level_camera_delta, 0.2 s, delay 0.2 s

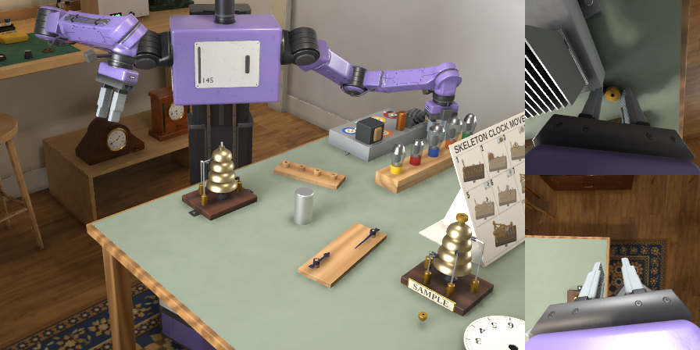R -367 659 1520, -24 91 -33, -80 0 60, 34. L 598 903 1970, 0 100 0, 98 0 21, 34. Base. Camera 917, 1 47 88, 100 -3 0

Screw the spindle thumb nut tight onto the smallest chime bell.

R500500500 L500500500500500500466
